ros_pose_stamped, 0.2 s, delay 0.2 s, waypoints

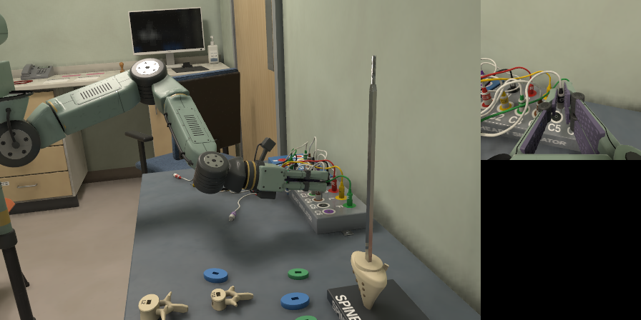R 909 -165 863, 98 6 -21, 10 -98 17, 11. Base. Camera 608 -1082 1221, 13 94 -30, 99 -16 -6
pose: {position: {x: 0.9086, y: -0.1654, z: 0.8631}, orientation: {x: 0.772, y: 0.091, z: 0.628, w: 0.035}}
gripper: {position: 0.0108}
base: {forward: 0.0000, left: 0.0000, turn_left: 0.000}

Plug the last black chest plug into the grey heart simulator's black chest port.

pose: {position: {x: 0.9085, y: -0.1634, z: 0.8584}, orientation: {x: 0.730, y: -0.017, z: 0.682, w: 0.028}}
gripper: {position: 0.0000}
base: {forward: -0.0001, left: 0.0000, turn_left: 0.000}
